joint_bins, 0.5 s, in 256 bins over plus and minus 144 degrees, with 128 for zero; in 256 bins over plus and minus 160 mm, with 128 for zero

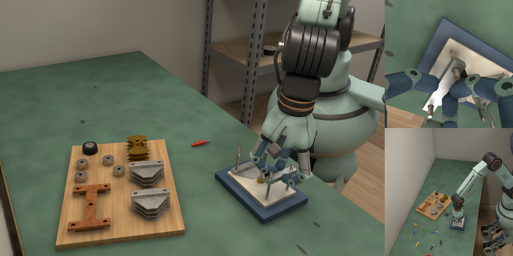R joints -25 20 109 -10 44 133, 393 177 72, -1 -6 -100, -19 -98 6, 9, tips 0 -21 133, 7 5 133, -6 5 132. Torso joints 223. Base. Camera 890 457 497, -59 -62 -52, -74 67 3

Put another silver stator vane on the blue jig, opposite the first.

128 129 128 128 127 128 0 128 128 128 128 128 128 128 128 128 128 128 128 128
